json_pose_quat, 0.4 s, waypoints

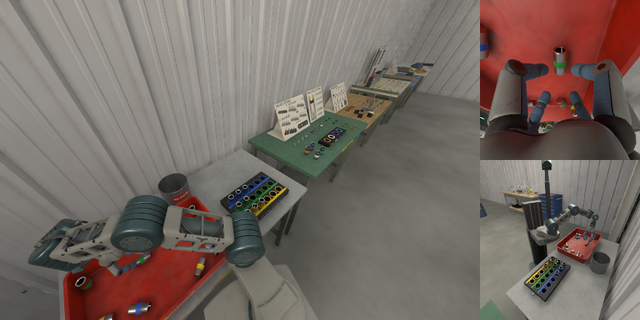R 418 396 887, 10 -33 -94, 86 -45 24, 62, tips 0 -41 158, 41 0 157, 0 41 158, -41 0 158. Base. Camera 19 129 1561, 72 -31 -63, -39 -92 0
{"arm": {"position": [0.418, 0.396, 0.887], "rotation": [0.169, 0.849, 0.498, -0.043], "gripper": 0.062, "thumb": [0.000, -0.041, 0.158], "index": [0.041, 0.000, 0.157], "middle": [0.000, 0.041, 0.158], "ring": [-0.041, 0.000, 0.158]}, "base": [0.000, 0.000, 0.000]}

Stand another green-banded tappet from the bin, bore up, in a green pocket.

{"arm": {"position": [0.418, 0.397, 0.846], "rotation": [0.164, 0.852, 0.495, -0.043], "gripper": 0.063, "middle": [0.000, 0.041, 0.157]}}
